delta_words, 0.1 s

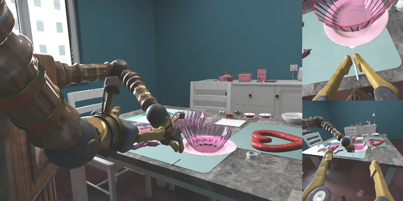R -39 130 498, 36 14 92, 85 36 -39, 100. L 91 338 874, 39 79 47, 77 0 -64, 5. Camera 1152, -1 16 99, 100 5 0

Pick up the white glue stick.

R right 0 tipaway 0 L down 2 tipaway 0 open 15
